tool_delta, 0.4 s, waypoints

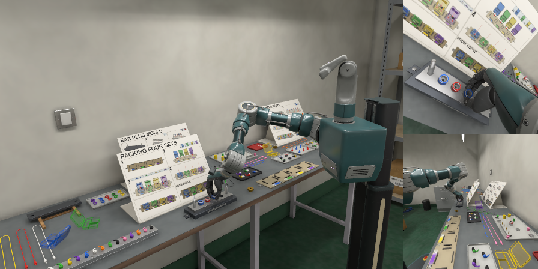R 28 622 1189, -5 100 1, -60 -4 80, 16, tips 16 31 124, 24 62 125, 6 61 125, -10 43 55, -22 42 51. Base. Camera 668, -1 27 96, 100 5 0

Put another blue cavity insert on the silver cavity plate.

R500500500500500500499t500499500i500500500m500500500r500500500l500500500 B500500500
